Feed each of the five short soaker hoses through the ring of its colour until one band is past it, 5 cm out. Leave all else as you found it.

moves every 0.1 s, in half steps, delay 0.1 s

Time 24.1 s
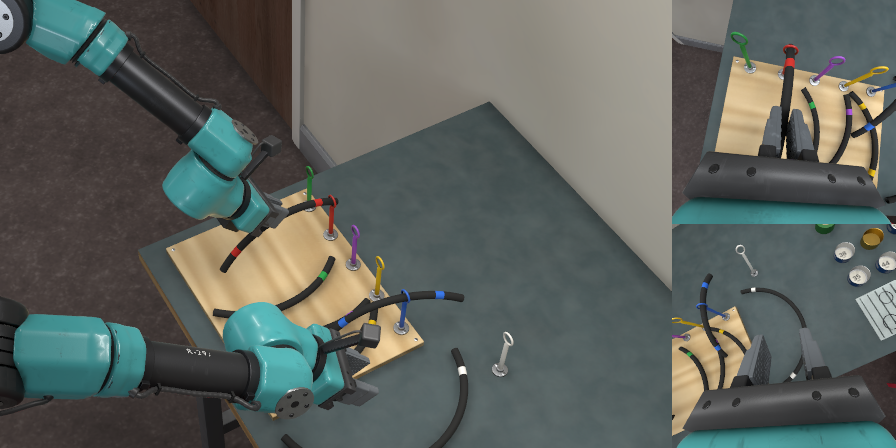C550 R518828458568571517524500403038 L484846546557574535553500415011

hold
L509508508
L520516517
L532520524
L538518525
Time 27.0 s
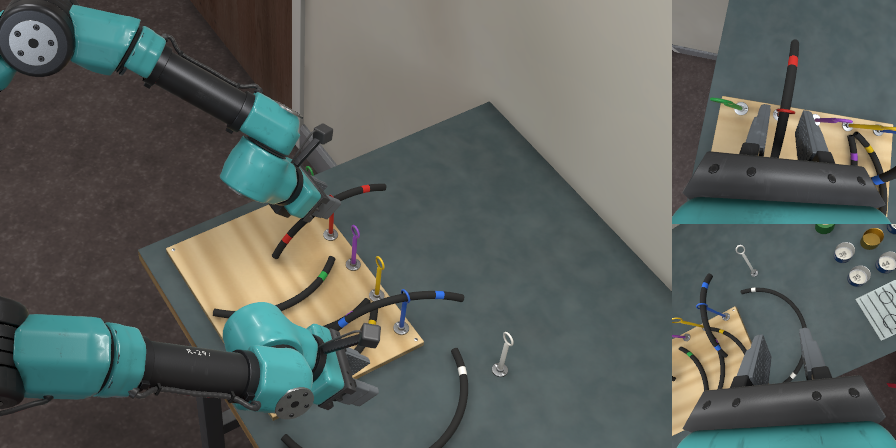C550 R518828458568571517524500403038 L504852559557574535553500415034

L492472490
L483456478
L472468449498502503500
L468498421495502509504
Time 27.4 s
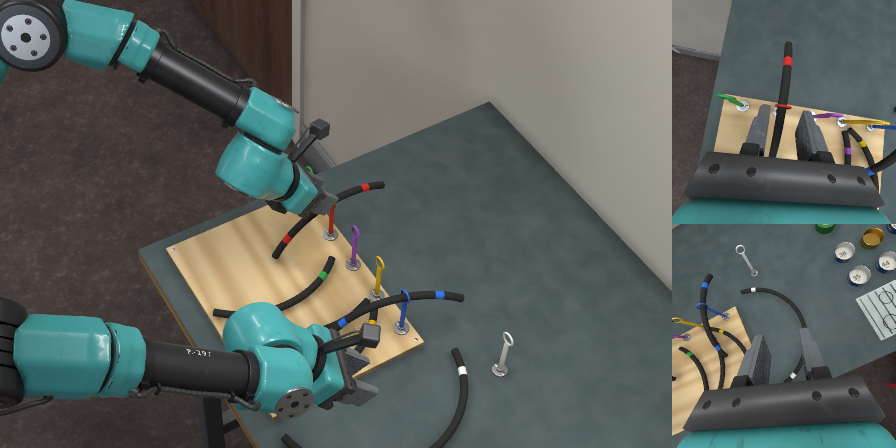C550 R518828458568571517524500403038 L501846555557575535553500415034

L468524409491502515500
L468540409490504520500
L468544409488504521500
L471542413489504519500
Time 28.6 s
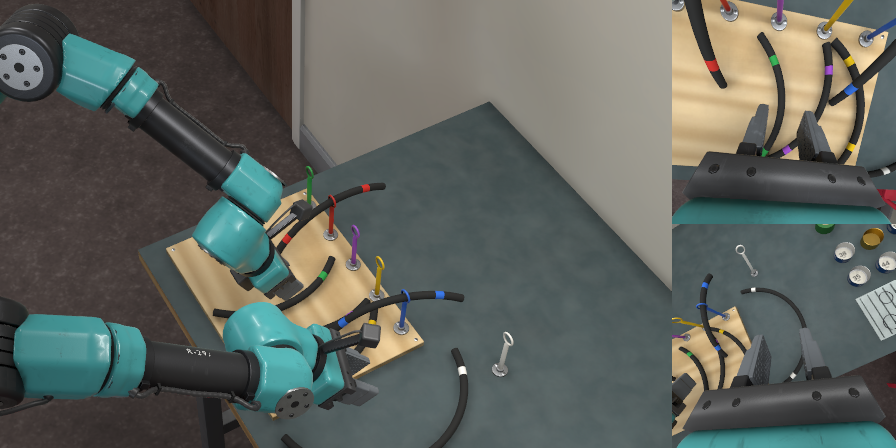C550 R518827458568571517524500403038 L489860522541588524549500413038

L510550506
L507544504500498500500
L503536502
L502528501
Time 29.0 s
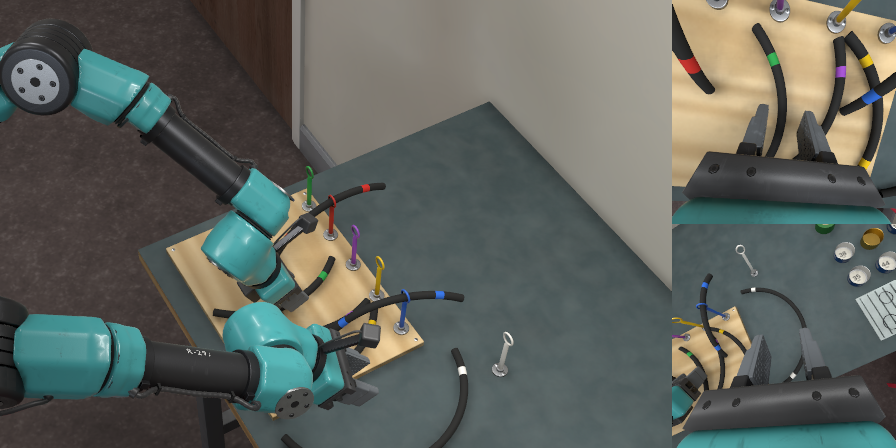C550 R518828458568571517524500403038 L491870523540588524550501413038

L502522501
L500516500
L498510499
hold
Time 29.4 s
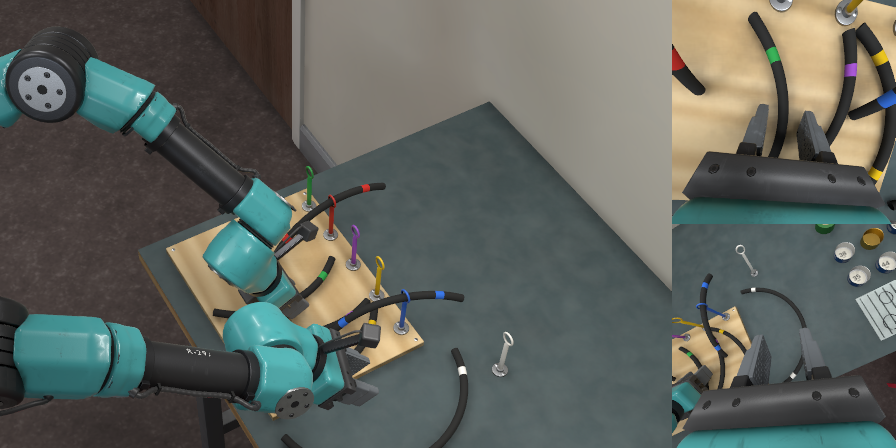C550 R518828458568571517524500403038 L491873523541588524550501413038

hold
L500500500500500500462
hold
hold
hold
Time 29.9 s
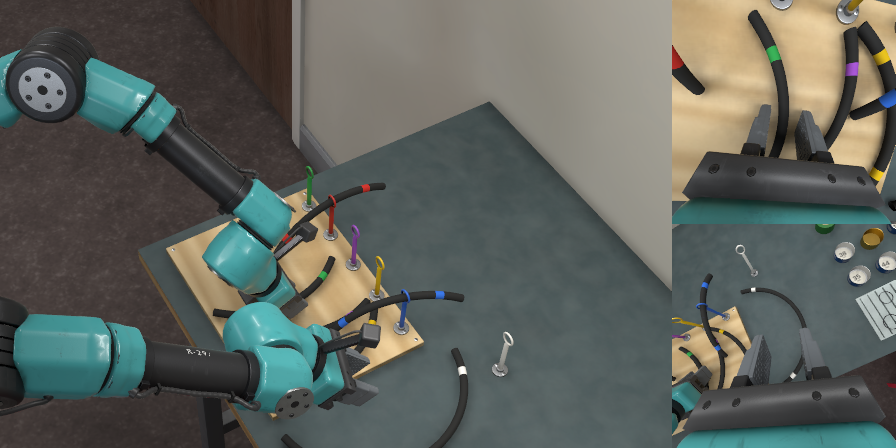C550 R518828458568571517524500403038 L491873523541588524550501413024

hold
hold
hold
hold
L498496503
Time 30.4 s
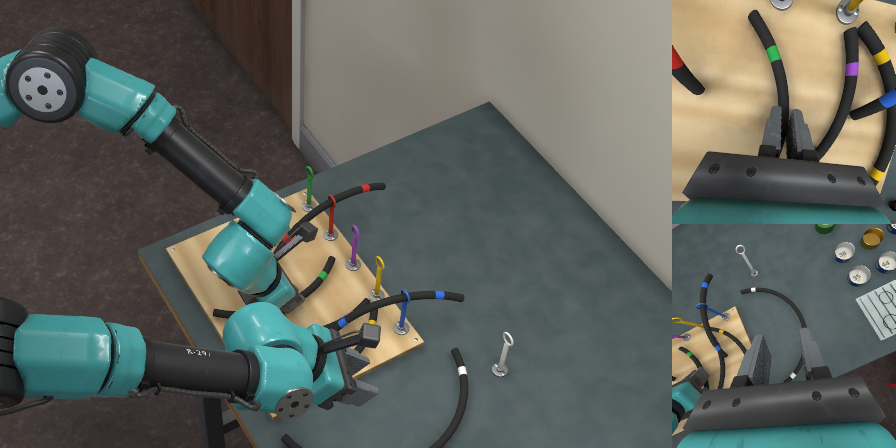C550 R518828458568571517524500403038 L491873523541588524550501413011

L495490509
L491480515
L489474519
L487468522
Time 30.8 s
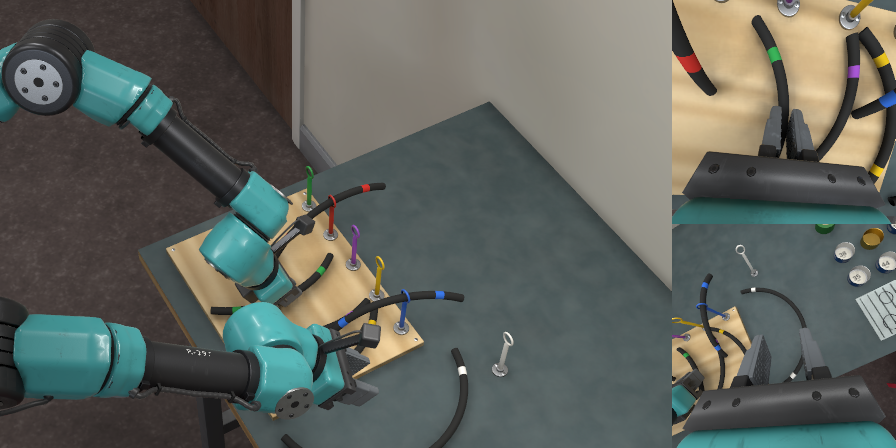C550 R518828458568571517524500403038 L489869526541588524550500413011

L487470522
L489472519
L490478513
L494480510
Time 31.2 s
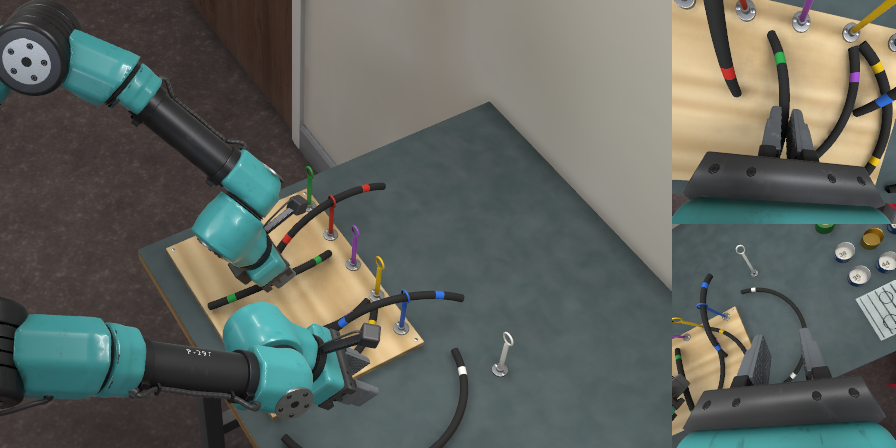C550 R518828458568571517524500403038 L487863530541588524550500413011

L495480509
L496472507
L495462509501500498500
L493448512502500497500
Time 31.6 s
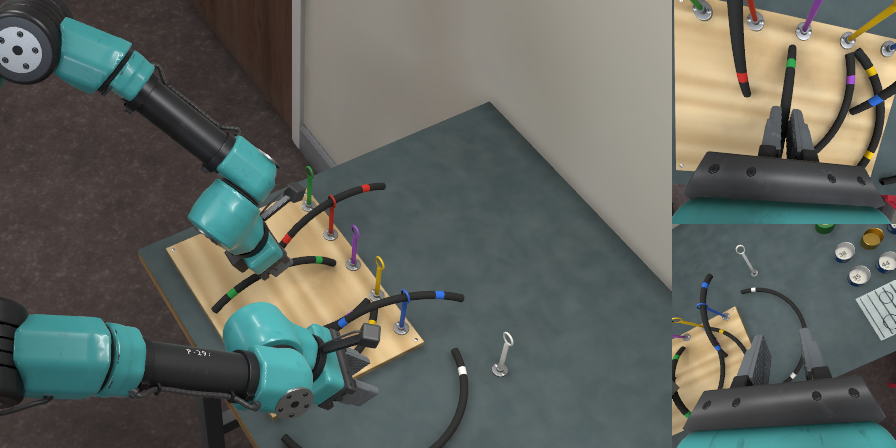C550 R518828458568571517524500403038 L486857532541588524550500413011

L490434517504500493500
L480432525506500490500
L470440535507498488500
L458460547508498486500
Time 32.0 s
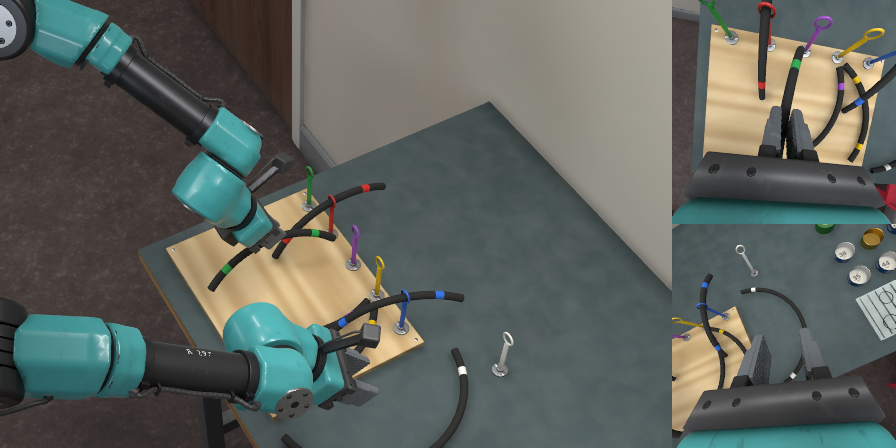C550 R518828458568571517524500403038 L481843537547584528550500414011

L449480558509498485500
L449500565508498486500
L456512567507498488500
L468520558507498492500
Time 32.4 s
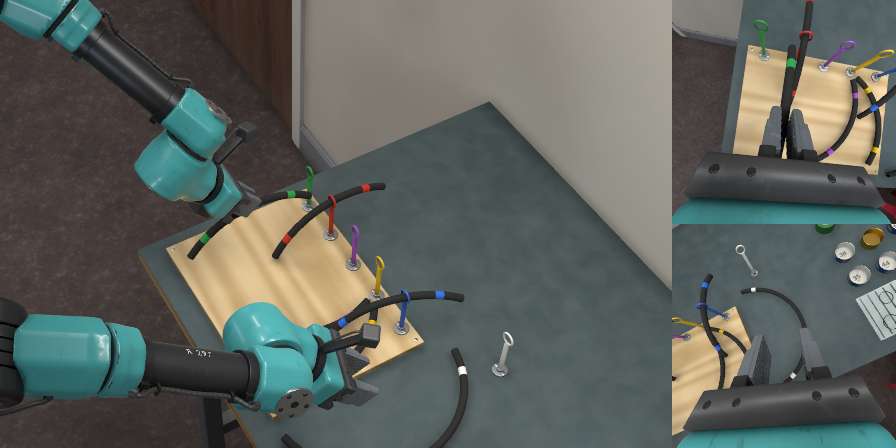C550 R518828458568571517524500403038 L471842551556576533551499414011

L483520544
L493518531501500498500
L499512518
hold
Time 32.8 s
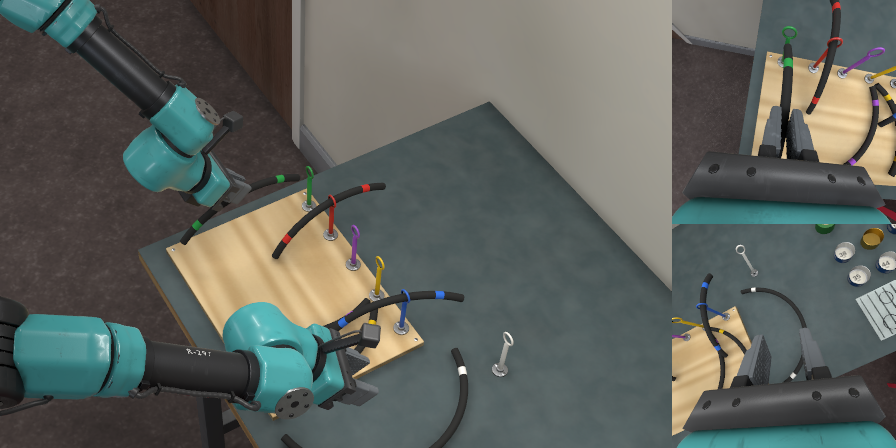C550 R518828458568571517524500403038 L469846558557575534551500414011

L502502501
hold
hold
hold
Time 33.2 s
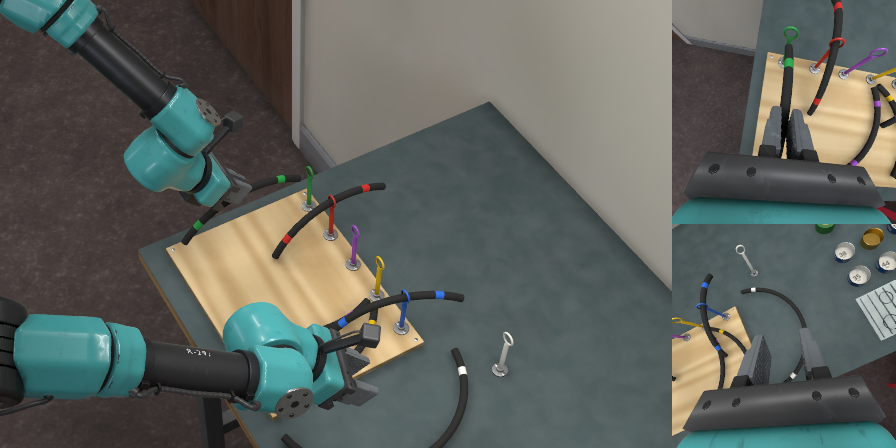C550 R518828458568571517524500403038 L469846558557575534551500414011

hold
hold
hold
hold
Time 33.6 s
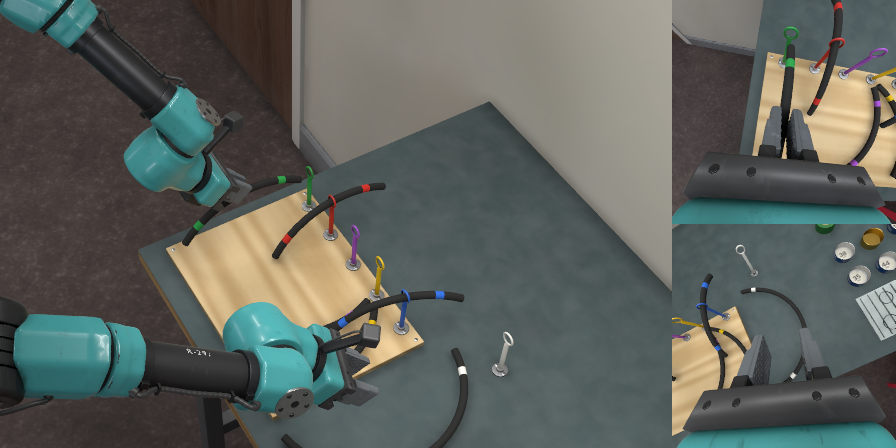C550 R518828458568571517524500403038 L469846558557575534551500414011

hold
hold
L502496504
L507494509
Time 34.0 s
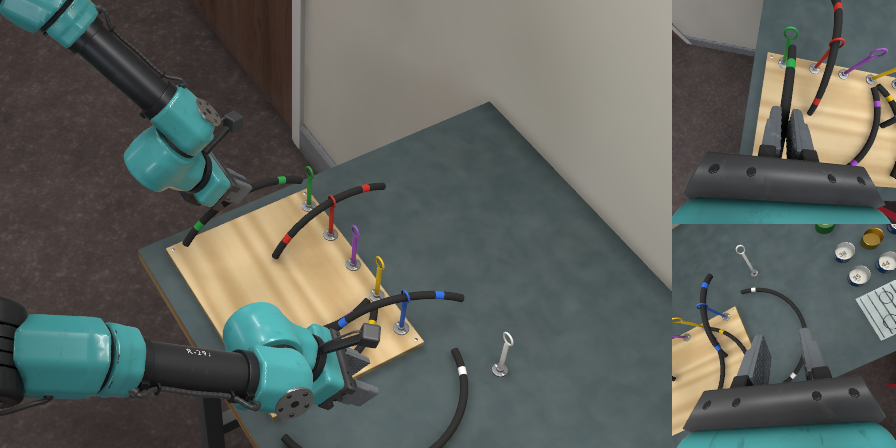C550 R518828458568571517524500403038 L469846559557575534551500414011

L508494510
L507496509
L508498507
L510500506
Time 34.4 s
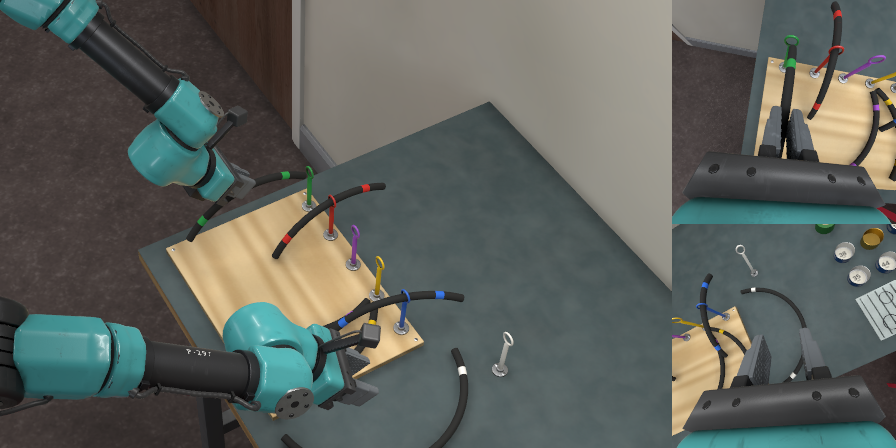C550 R518828458568571517524500403038 L471845561557575534551500414011

L512502507
L514504508
L514506508
L512508507
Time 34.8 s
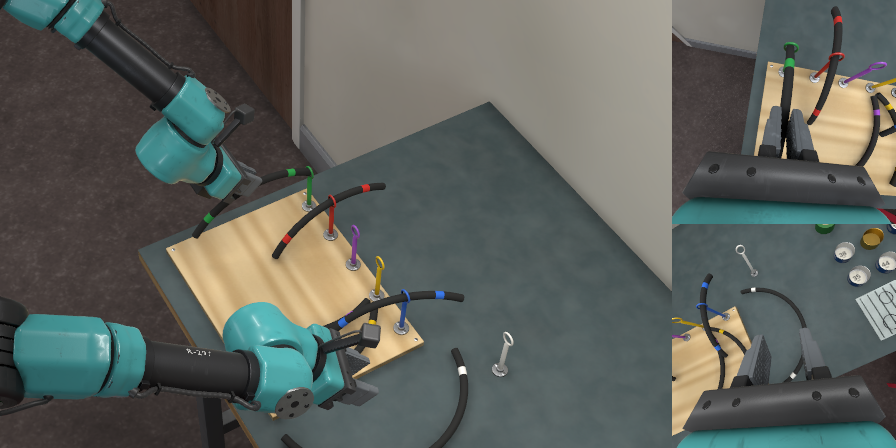C550 R518828458568571517524500403038 L473846562557575534551500414011

L509506505
hold
hold
hold
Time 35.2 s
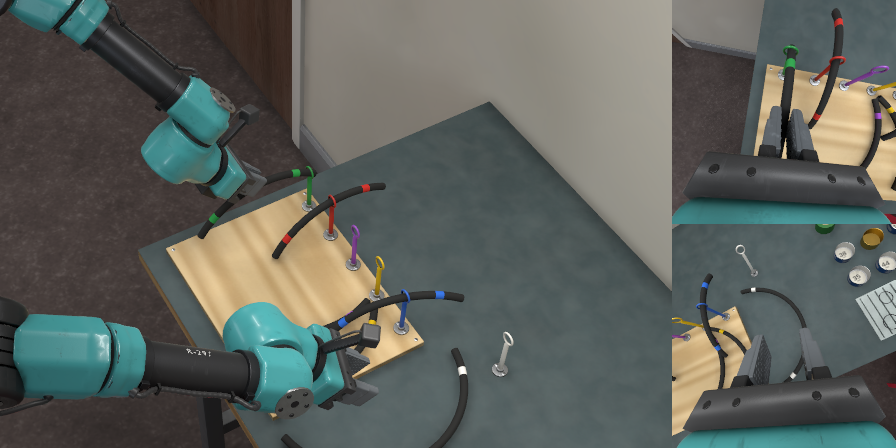C550 R518828458568571517524500403038 L475847563557575534551500414011

L509508505
L518516513
L530520520
L538518523
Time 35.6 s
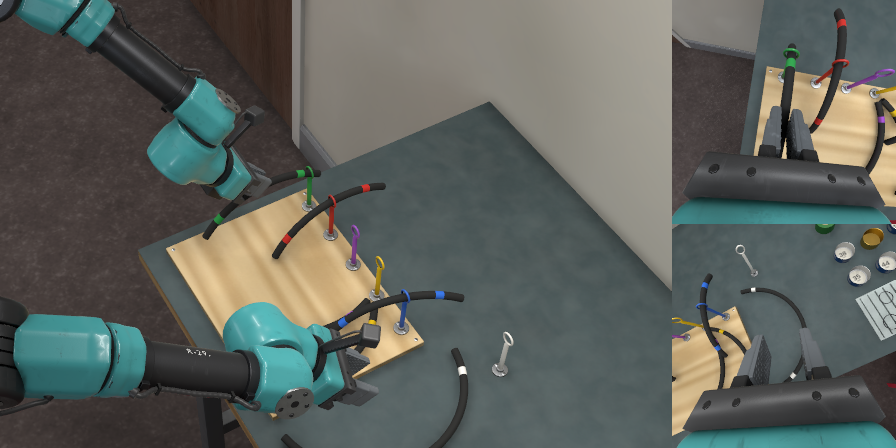C550 R518828458568571517524500403038 L478849565557575534551500414011

L541516525
L540512526
L542510527
L543506526
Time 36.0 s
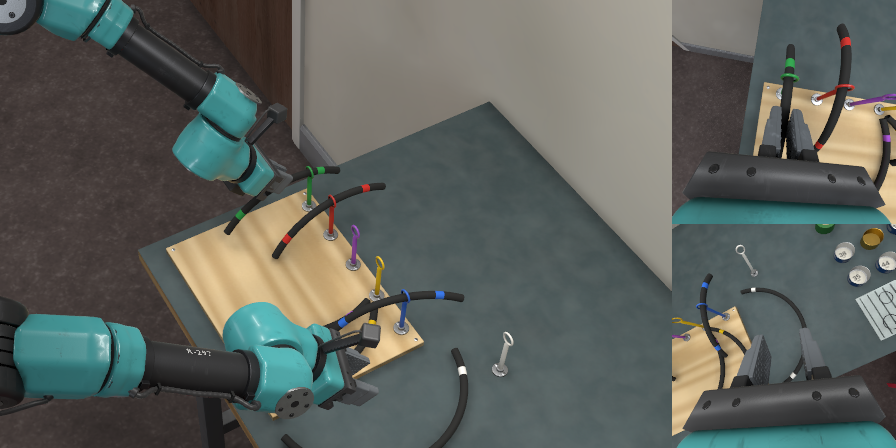C550 R518828458568571517524500403038 L488852571557575534551500414011

L536502522
L527500516
L514500508
hold
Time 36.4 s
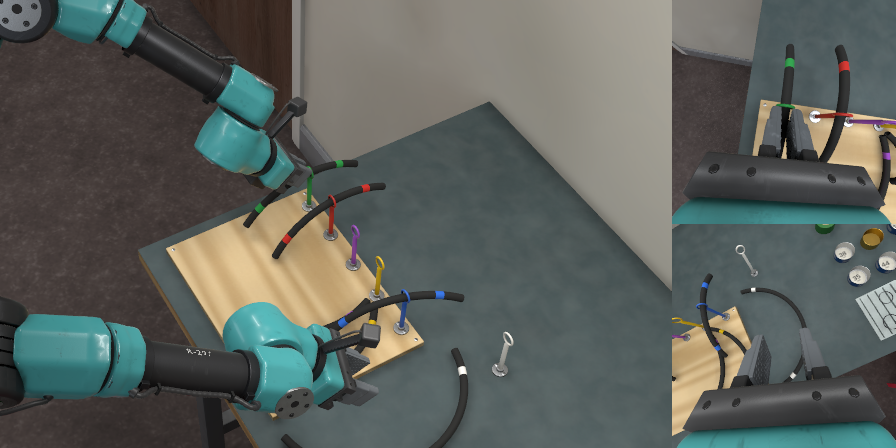C550 R518828458568571517524500403038 L494853574557575534551500414011

hold
hold
hold
hold
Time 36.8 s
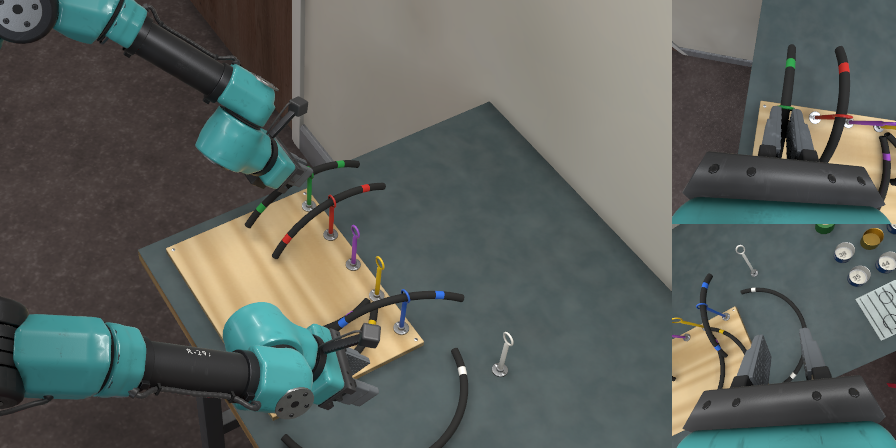C550 R518828458568571517524500403038 L494853574557575534551500414011

hold
hold
R490514524500500504500 L502500501500500500523
R478530549499500506500
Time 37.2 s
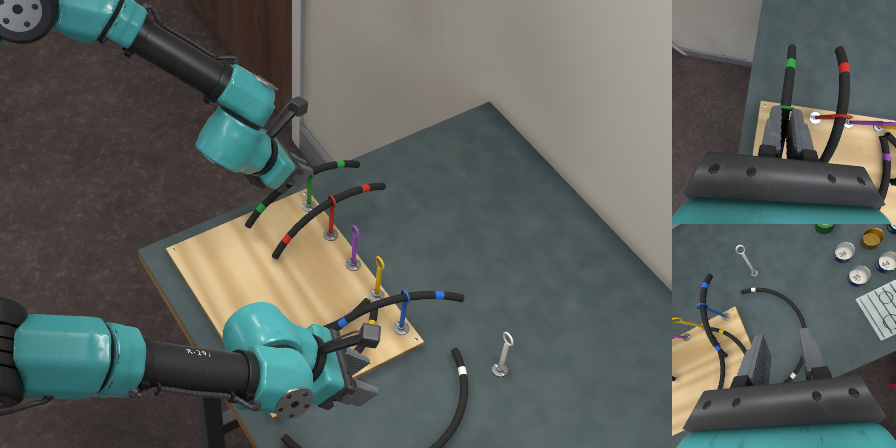C550 R517829460568572517524500403038 L494853574557575534551500414017

R470542570497502510500 L499500502
R465548582496504514500 L498496499
R462552587497504517500 L492476498
R461552584497502517500 L480450495
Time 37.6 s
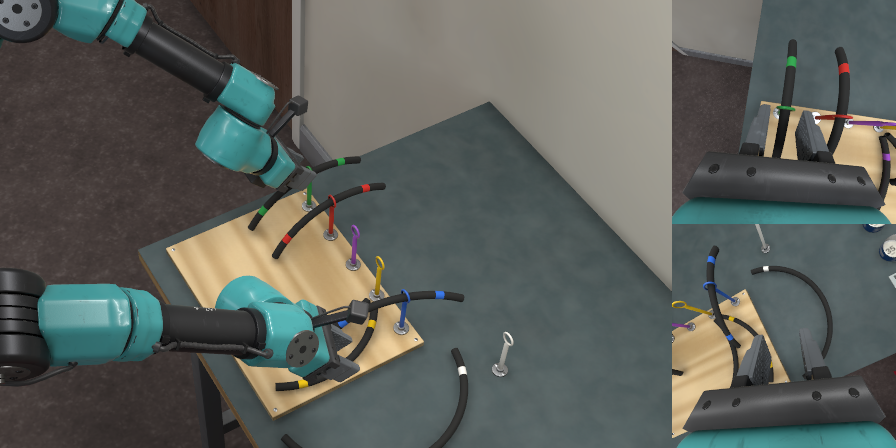C550 R510839477561578514522501403038 L493851574557575534551500414034

R459554588496502519500 L458436500
R460552586496504519500 L439438508500502500504
R459550588495504516500 L424446515501504498500
R463548582496502514500 L414460519501506498500
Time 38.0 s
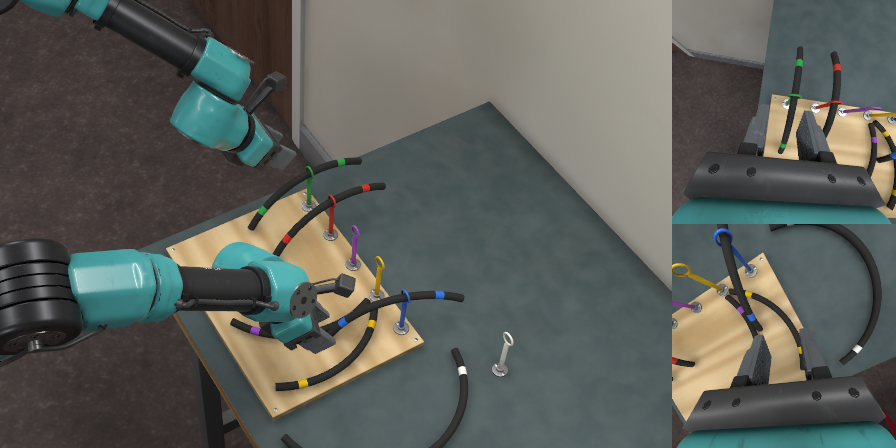C550 R501850496551586511520500402038 L481838576558574534550500413038

R469542572498502511500 L411464521501508498500
R477532554 L411464521504510498500
R487516530 L412466522504508498500
L411466524501508498500
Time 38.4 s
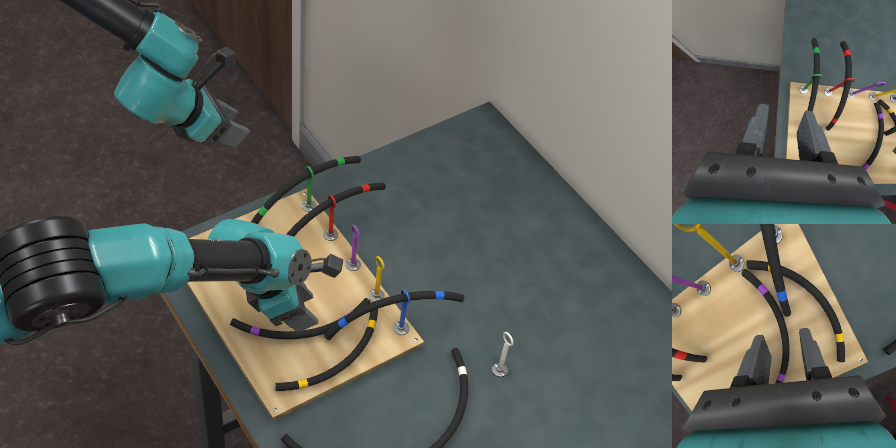C550 R496857508547588509519500402038 L461829581562572531544500410038

R500500500 L412468522501508498500
L415468522501506498500
L429474518500504500500
L447480515
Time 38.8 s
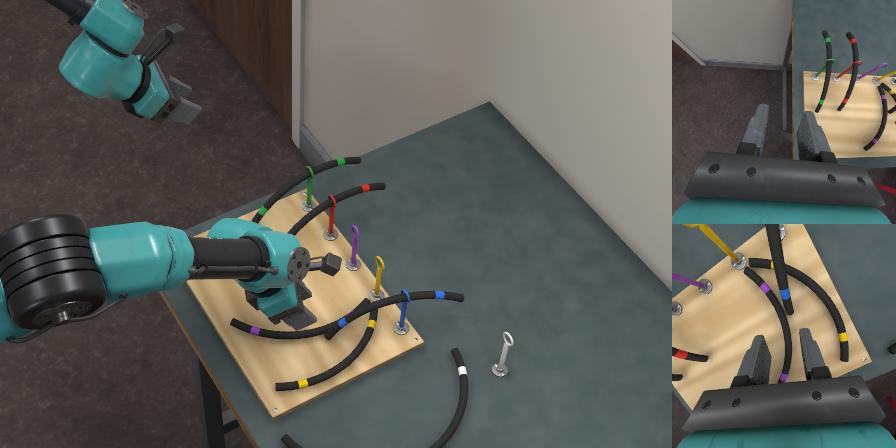C550 R496857508547588510519501402038 L443823585565571528540500408038

L470488508
hold
hold
hold
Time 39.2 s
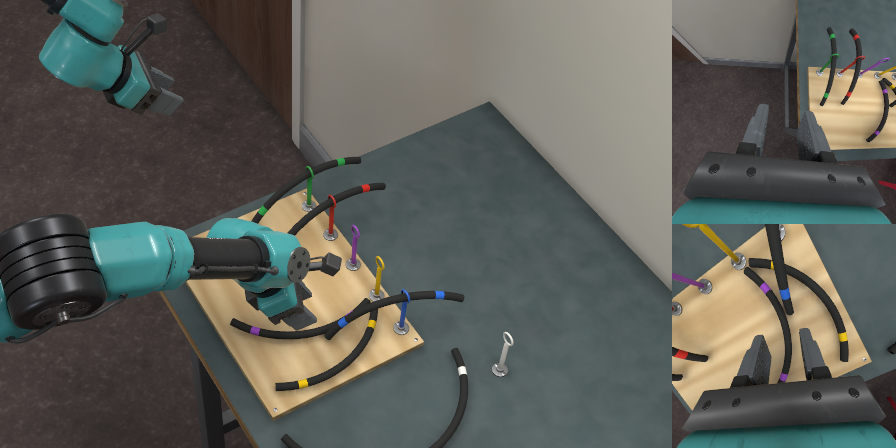C550 R496857508547588510519501402038 L439821586565571528540500408038

R508522502499500502500
R514542504499498502500
R512550503
R509544501
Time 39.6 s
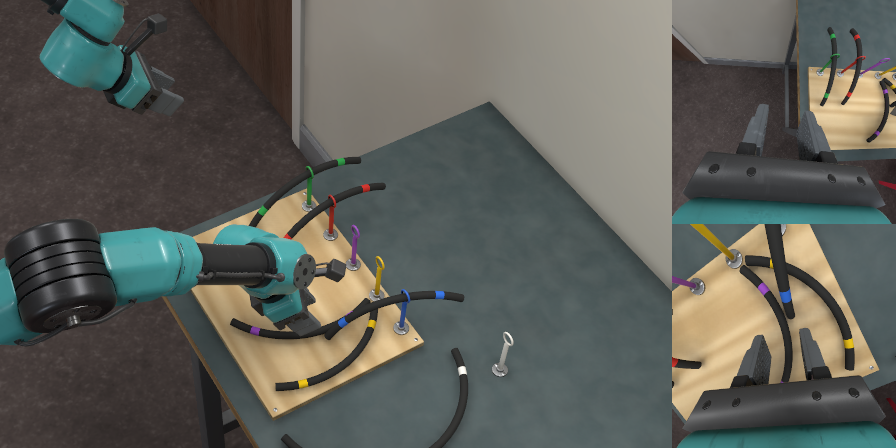C550 R498864508546588510520500402038 L440821586564571528540500408038

R506538501
R502530501
R500520500
R500516500
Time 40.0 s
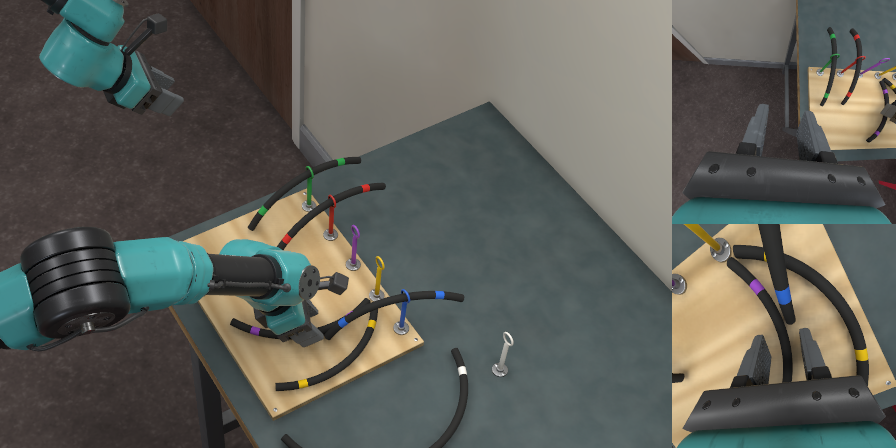C550 R499871509546588510520500402038 L440821586564571528540500408038

R500510500
hold
hold
R500498500500500500462
hold
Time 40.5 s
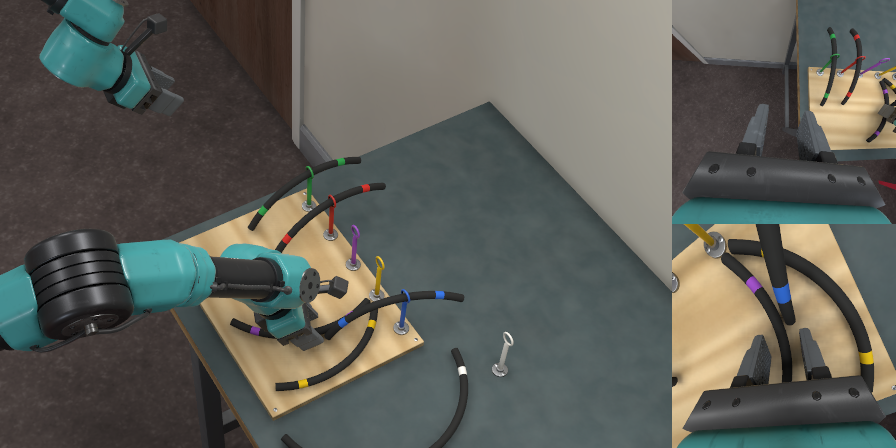C550 R499872509546588510520500402038 L440821586564571528540500408038

R500500500
hold
hold
hold
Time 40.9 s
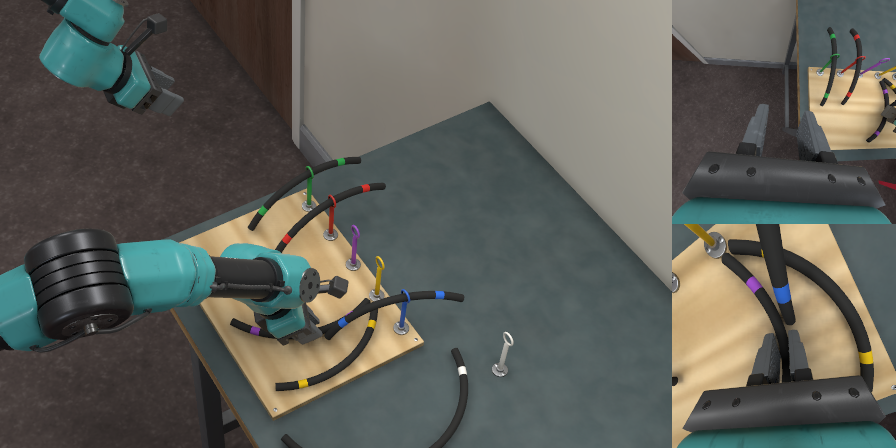C550 R499872509546588510520500402011 L440821586564571528540500408038

hold
hold
R498496503
R495490509
R490484517
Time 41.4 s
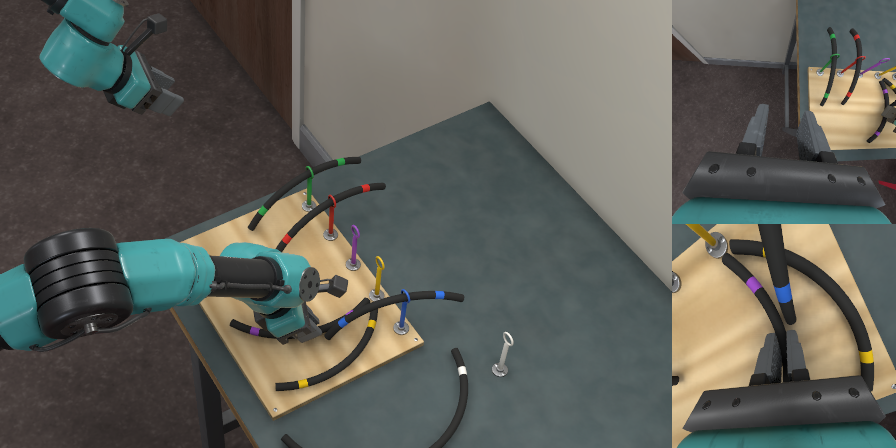C550 R498871509546588510520500402011 L440821586564571528540500408038

R486478524
R484472527
R484470527
R487474522
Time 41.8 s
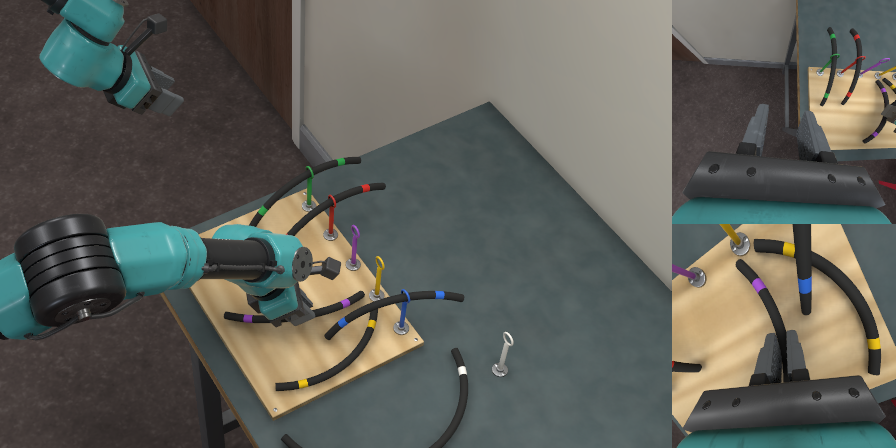C550 R495866515546588510520500402011 L440821586564571528540500408038

R491476515
R495478509
R495478504501498498500
R495478504500494496500
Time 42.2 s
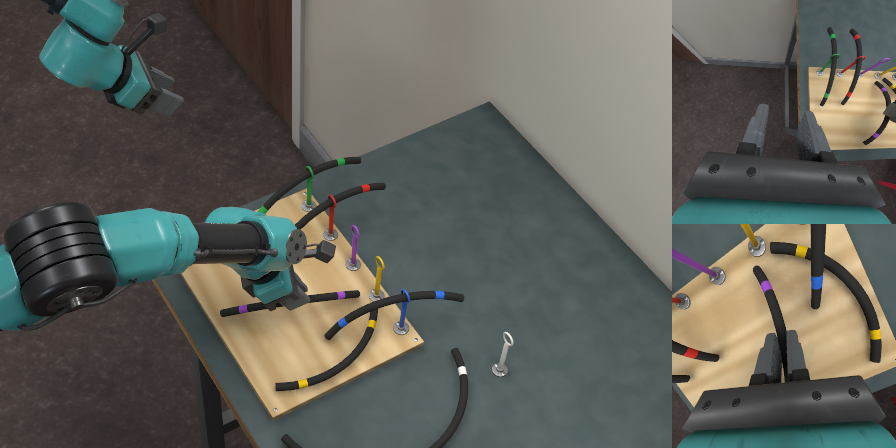C550 R493861517546588510520500402011 L440821586564571528540500408038

R494476506500492496500
R491472507502488492500
R488468509505482487500
R486466512505476484500
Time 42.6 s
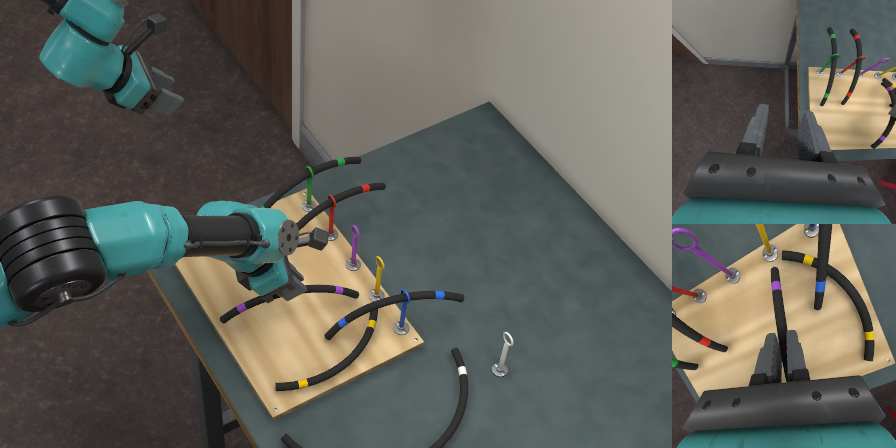C550 R491855519551585516530500405011 L440821586564571528540500408038

R486466515506474482500
R484470519507474484500
R487472522506476485500
R492478525504482489500
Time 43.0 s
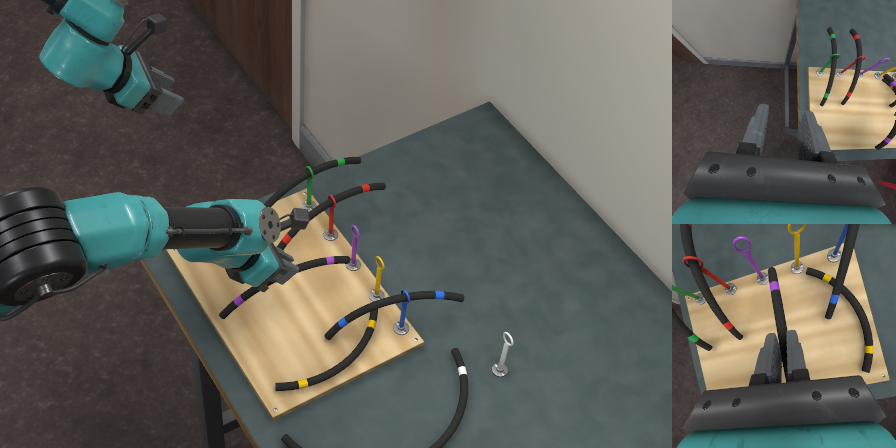C550 R488848523556577530548500412011 L440821586564571528540500408038

R496482523504488493500
R499490518
R502496513501498498500
R502500508
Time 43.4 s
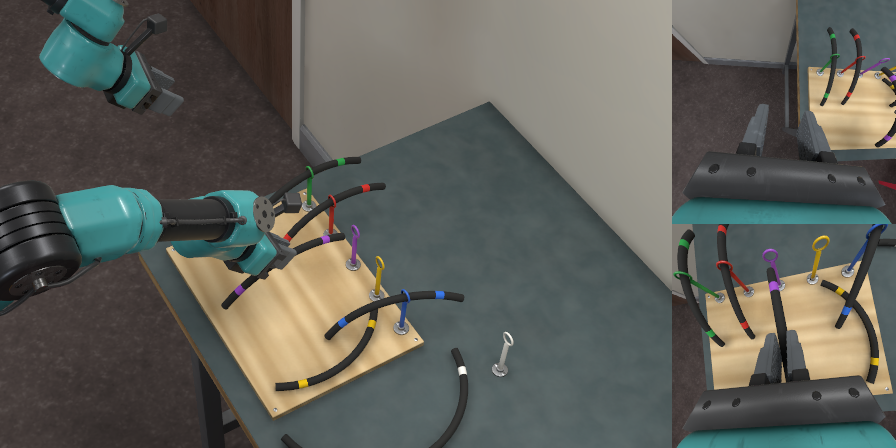C550 R488845527557574535553500415011 L440821586564571528540500408038

hold
hold
hold
hold
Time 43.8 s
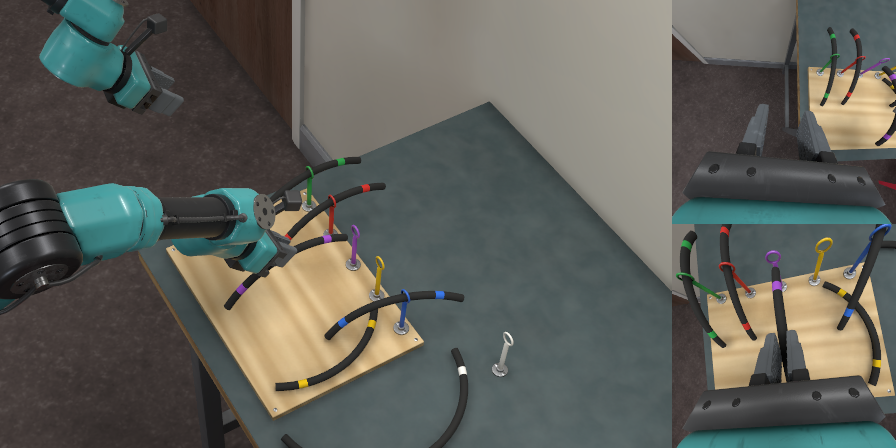C550 R488845527557574535553500415011 L440821586564571528540500408038

hold
hold
hold
hold
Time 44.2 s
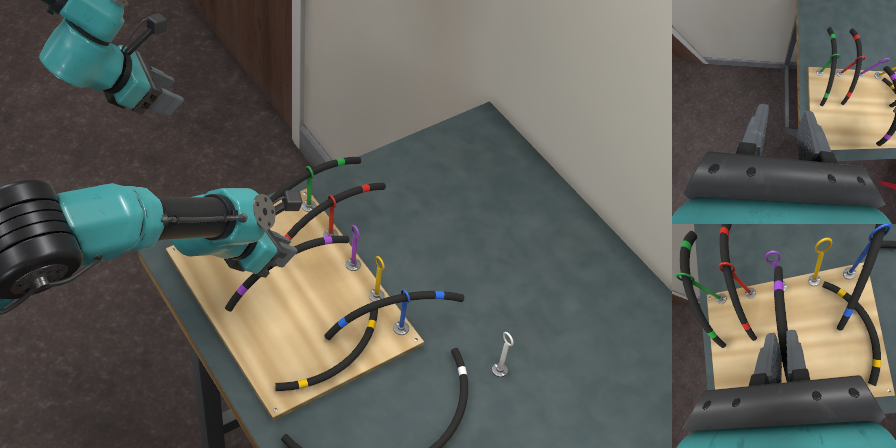C550 R488845527557574535553500415011 L440821586564571528540500408038

hold
hold
hold
hold
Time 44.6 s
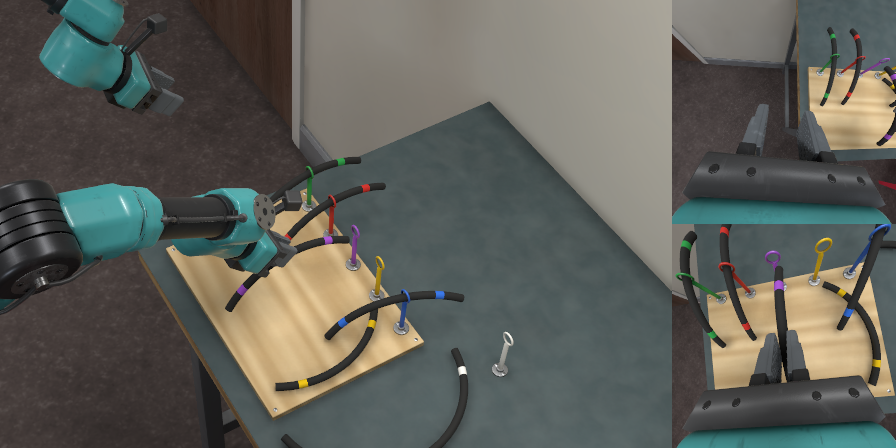C550 R488845527557574535553500415011 L440821586564571528540500408038

hold
hold
hold
hold
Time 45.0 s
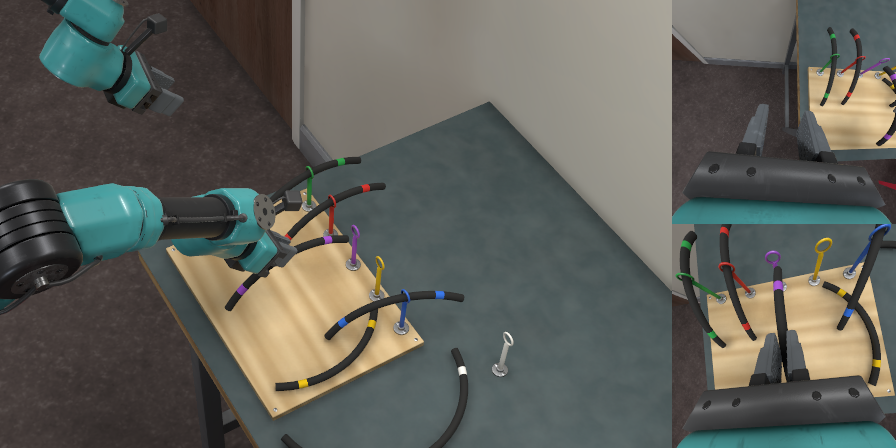C550 R488845527557574535553500415011 L440821586564571528540500408038

hold
hold
hold
R503496502
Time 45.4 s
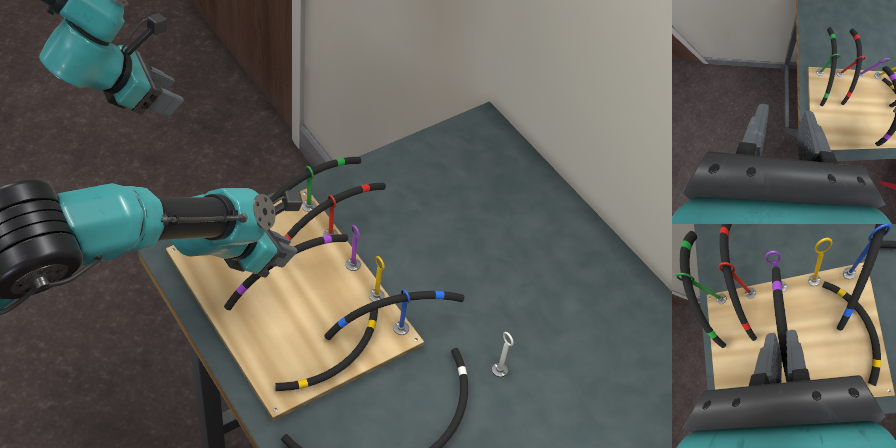C550 R488845527557574535553500415011 L440821586564571528540500408038

R506494506
R508496507
R508498507
R508500507
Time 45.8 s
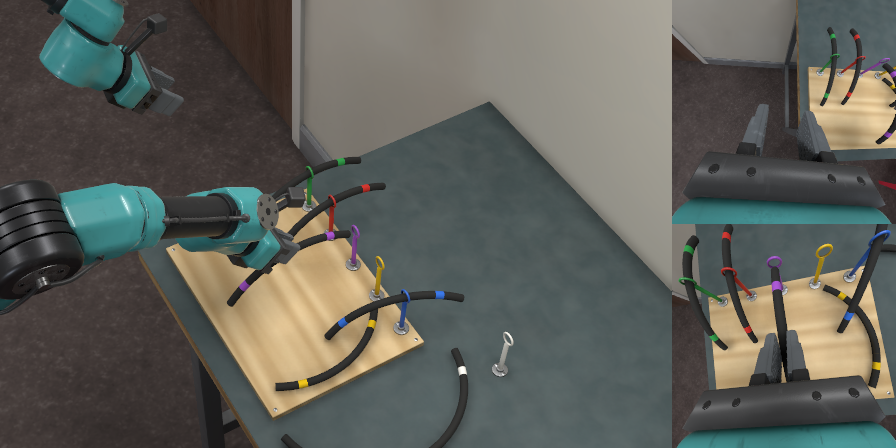C550 R489844529557574535552499415011 L440821586564571528540500408038

R508500507
R510502506
R514504508
R514508508
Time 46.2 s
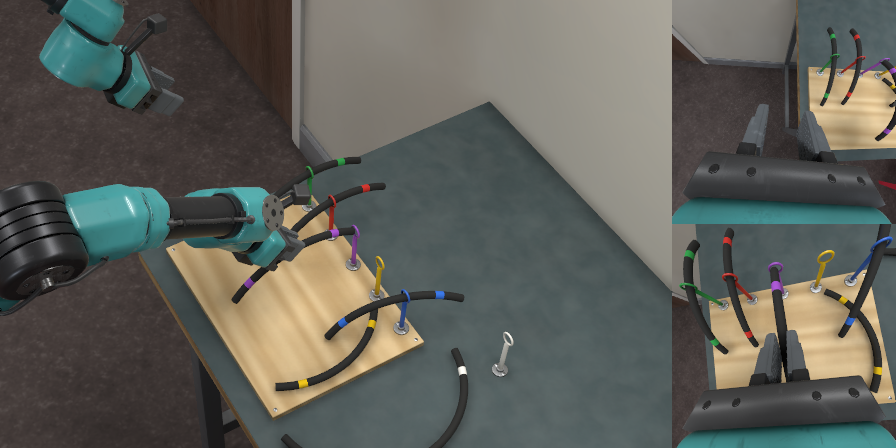C550 R492845530557574535552499415011 L440821586564571528540500408038

R512508507
R507504504
hold
hold
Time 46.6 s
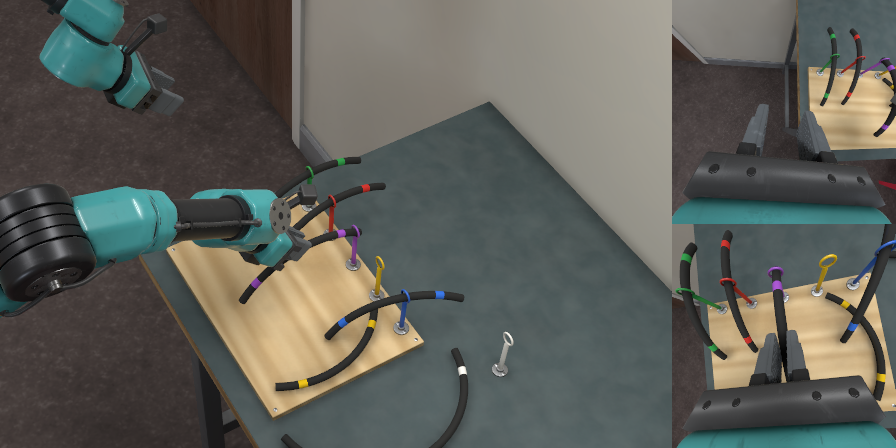C550 R493846531557574535552500415011 L440821586564571528540500408038

R511508509
R523514516
R533518519
R536516522
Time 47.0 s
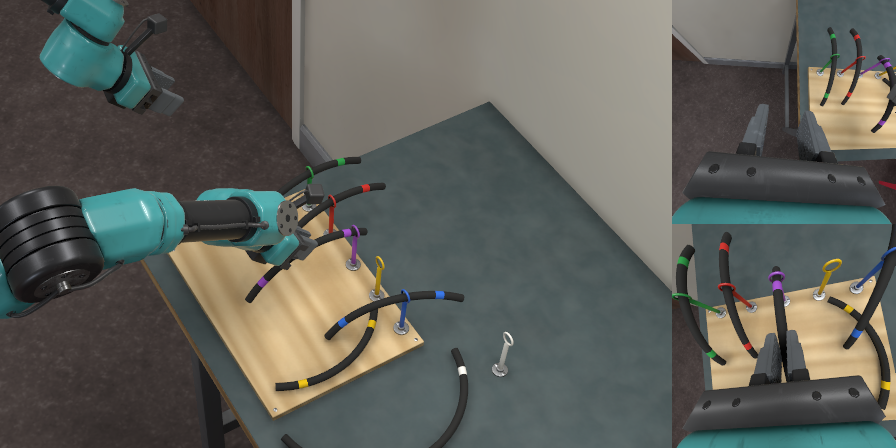C550 R498848534557574535553499415011 L439821586564571528540500408038

R541518525
R541514525
R543510526
R541504525
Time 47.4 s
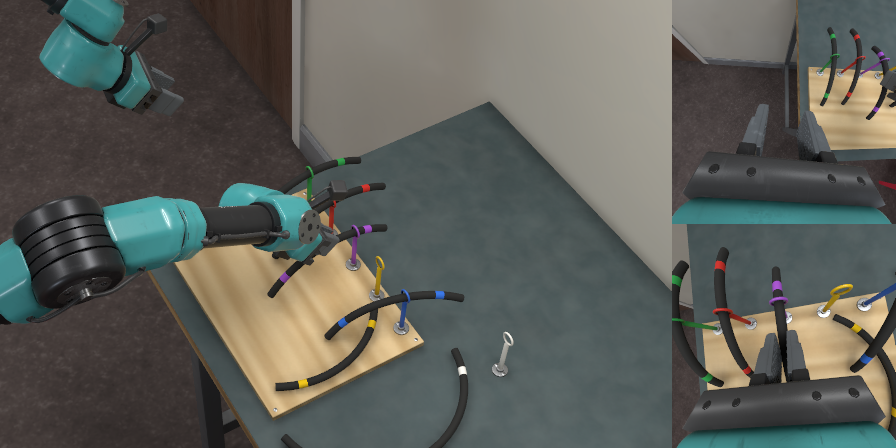C550 R507852540557574535552499415011 L440821586564571528540500408038

R534502520
R527500516
R514500508
hold
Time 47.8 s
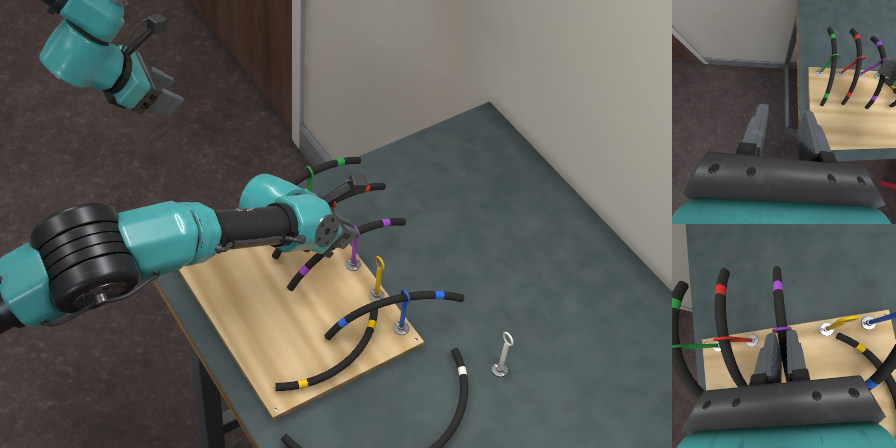C550 R513852543557574535552499415011 L440821586564571528540500408038

R499500502
hold
R500500500
hold
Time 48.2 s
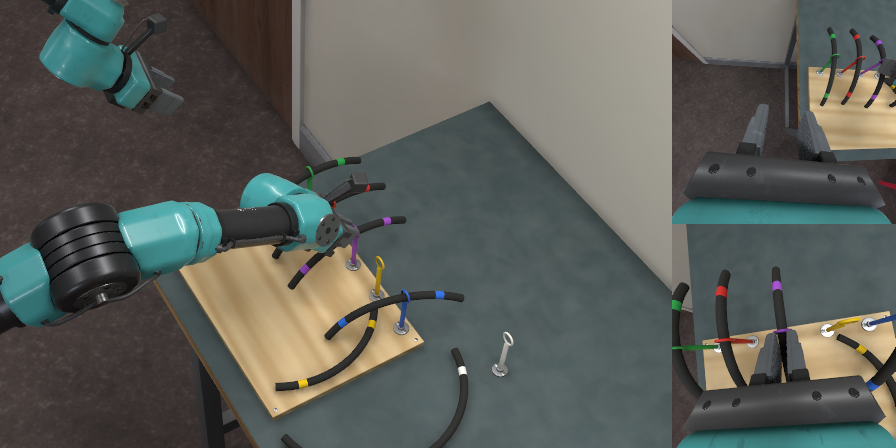C550 R513852543557574535552499415011 L440821586564571528540500408038

hold
hold
hold
hold
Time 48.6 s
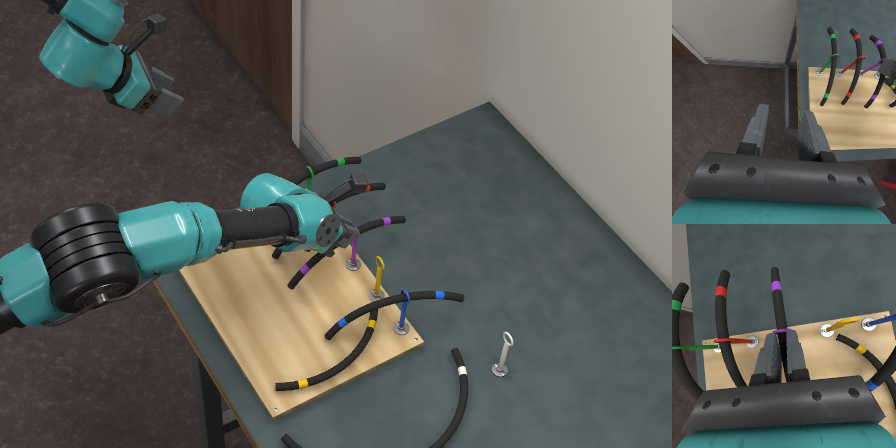C550 R513852543557574535552499415011 L440821586564571528540500408038

hold
hold
hold
hold
